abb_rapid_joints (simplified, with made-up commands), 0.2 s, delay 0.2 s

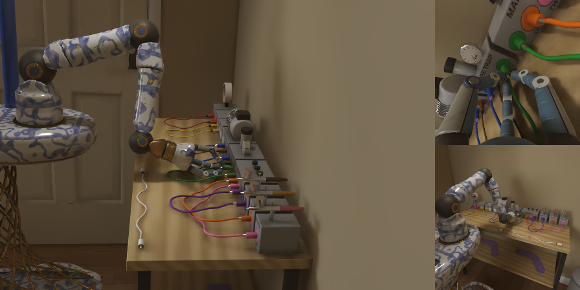R joints -1 64 -26 120 -18 -80 -155, 628 -120 34, 95 2 -32, -32 1 -95, 15, tips 0 -15 147, 13 8 147, -14 8 147. Torso joints 532. Base. Camera 420 -1585 660, 13 93 -35, 99 -11 6
MoveAbsJ [-1.2,64.3,-26.2,119.9,-18.0,-80.1,-154.9], v10, fine, tool0;
g_MoveTo 14.9;
Set_thumb [0.0,-14.6,147.0];
Set_index [13.4,7.6,147.0];
Set_middle [-14.3,8.0,147.1];
Set_torso [531.7];
Set_base [0.0,0.0,0.0];

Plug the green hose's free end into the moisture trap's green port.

MoveAbsJ [-1.2,64.2,-26.4,119.8,-18.3,-79.8,-154.8], v10, fine, tool0;
g_MoveTo 7.1;
Set_thumb [0.0,-11.4,147.0];
Set_index [10.2,5.9,147.1];
Set_middle [-10.3,5.5,146.8];
Set_base [0.1,0.1,0.0];
